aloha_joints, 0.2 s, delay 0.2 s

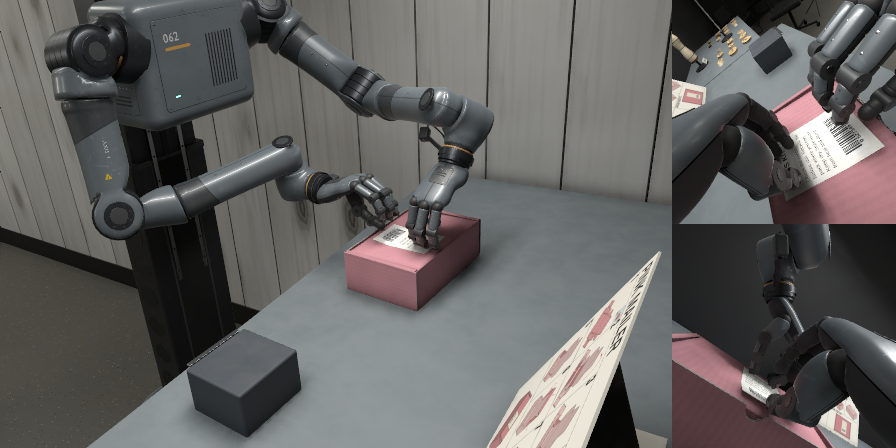R joints 10 14 -58 109 115 65 -104, 502 76 112, 77 2 -64, 64 1 77, 25, tips 17 25 123, 25 67 125, 6 66 124, -14 67 121. L joints 42 26 -31 76 76 -82 -54, 594 77 98, -8 -1 -100, -3 100 -1, 24, tips 17 -27 124, 25 -67 125, 6 -68 125, -14 -67 121. Torso joints 693. Base. Camera 1158 -809 627, -60 68 -43, 77 63 -8
[0.732, 0.454, -0.533, 1.325, 1.326, -1.427, -0.936, 0.25, 0.017, -0.027, 0.124, 0.025, -0.067, 0.125, 0.006, -0.068, 0.125, -0.014, -0.067, 0.121, 0.175, 0.236, -1.020, 1.896, 2.003, 1.127, -1.811, 0.26, 0.017, 0.025, 0.123, 0.025, 0.067, 0.125, 0.006, 0.066, 0.124, -0.014, 0.067, 0.121, 0.693, 0.000, 0.000, 0.000]

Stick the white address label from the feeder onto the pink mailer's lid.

[0.743, 0.439, -0.549, 1.279, 1.323, -1.426, -0.948, 0.34, 0.017, -0.026, 0.124, 0.025, -0.067, 0.125, 0.006, -0.085, 0.130, -0.014, -0.067, 0.121, 0.162, 0.244, -1.028, 1.915, 1.999, 1.135, -1.817, 0.25, 0.017, 0.026, 0.124, 0.025, 0.067, 0.125, 0.006, 0.067, 0.124, -0.014, 0.066, 0.121, 0.692, 0.000, 0.000, 0.000]
